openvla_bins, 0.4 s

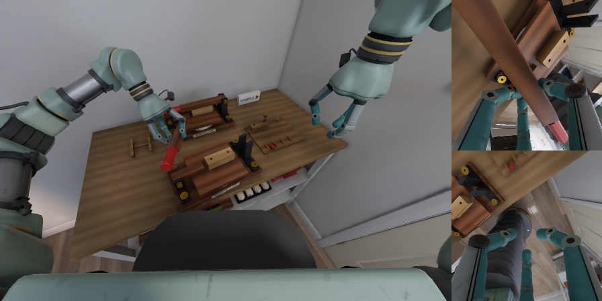R 255 -63 371, 0 64 77, 78 48 -41, 40, tips 0 -28 147, 24 14 147, -24 14 146. L -173 -42 513, 42 76 49, 90 -40 -14, 21, tips 0 29 146, 5 -12 141, -5 -12 141. Base. Camera 555, 0 -64 -77

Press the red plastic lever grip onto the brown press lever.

128 128 128 128 128 128 71 128 128 128 128 128 128 128 128 128 128 128 128 128 128 128 37 128 128 128 128 128 128 128 128 128 126 141 82
